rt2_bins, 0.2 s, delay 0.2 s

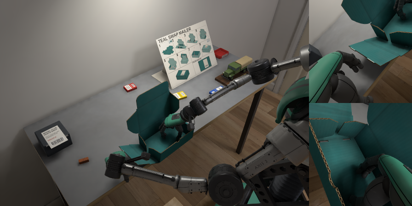R 493 140 17, 0 0 -100, 91 40 0, 48, tips 15 15 124, 25 78 125, 6 77 125, -10 40 66, -21 39 59. L 517 440 71, -7 -10 -99, -80 60 -1, 63, tips 15 -8 125, 24 -86 125, 6 -86 125, -10 -41 66, -21 -39 60. Base. Camera 85 839 919, 44 -61 -65, -81 -59 0

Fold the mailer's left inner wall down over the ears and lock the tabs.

0 128 128 128 128 128 128 128 128 128 128 127 128 129 128 128 129 128 128 128 128 128 128 126 115 138 131 126 113 86 128 128 128 128 128 128 128 128 128 128 128 128 128 128 128 128 128 128
